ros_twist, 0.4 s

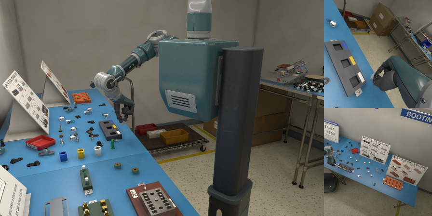R 465 -45 994, 0 1 -100, 6 -100 -1, 2, tips 15 35 124, 15 61 125, 7 44 65, -10 41 58, -22 41 53. Base. Camera -353 657 1389, 61 -73 -30, -77 -64 1

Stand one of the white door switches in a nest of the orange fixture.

twist: {linear: {x: 0.067, y: -0.033, z: 0.019}, angular: {x: 0.01, y: 0.01, z: 0.00}}
gripper: {position: 0.000}
thumb: {thumb_x: 0.000, thumb_y: 0.000, thumb_z: 0.000}
index: {index_x: 0.000, index_y: 0.000, index_z: 0.000}
middle: {middle_x: -0.002, middle_y: 0.003, middle_z: -0.005}
ring: {ring_x: 0.000, ring_y: 0.003, ring_z: -0.003}
little: {little_x: -0.001, little_y: 0.003, little_z: -0.004}
cmd_vel: {linear: {x: 0.000, y: 0.000}, angular: {z: 0.000}}
